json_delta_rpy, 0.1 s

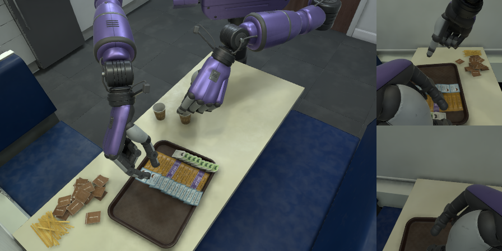R 1074 -585 224, 28 50 -82, 63 -74 -24, 4, tips 26 58 218, 37 106 220, 10 71 112, -17 66 103, -38 66 96. L 801 -428 222, -19 -45 -87, -94 34 3, 4, tips 26 -58 218, 37 -106 220, 10 -71 112, -17 -65 104, -37 -66 95. Camera 1614 -473 1078, -64 4 -77, 12 99 -5

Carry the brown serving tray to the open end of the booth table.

{"right": {"position": {"x": 14.2, "y": 0.1, "z": 0.0}, "rotation": {"roll": 0.8, "pitch": 0.0, "yaw": -0.7}, "grip": 0.03}, "left": {"position": {"x": 0.7, "y": -10.1, "z": 0.8}, "rotation": {"roll": -0.4, "pitch": -0.3, "yaw": 0.0}}}
